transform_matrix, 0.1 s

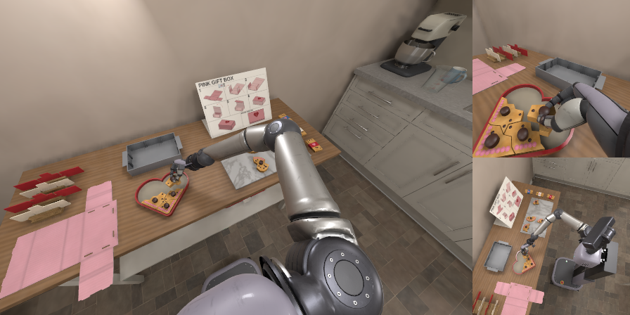R 546 66 82, -22 65 -73, 96 27 -5, 8, tips 14 24 105, 13 52 105, 5 38 54, -8 36 48. Base. Camera 120 -33 662, 56 -26 -79, -42 -91 0
matrix: -0.163 0.962 -0.218 0.546 0.709 0.268 0.652 0.066 0.686 -0.048 -0.726 0.082; gripper: 0.008; thumb: 0.014 0.024 0.105; index: 0.013 0.052 0.105; middle: 0.005 0.038 0.054; ring: -0.008 0.036 0.048
base: 0.000 0.000 0.000

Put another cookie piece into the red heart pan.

matrix: -0.266 0.924 -0.275 0.551 0.653 0.382 0.654 0.095 0.710 -0.006 -0.704 0.072; gripper: 0.000; thumb: 0.014 0.033 0.103; index: 0.014 0.044 0.104
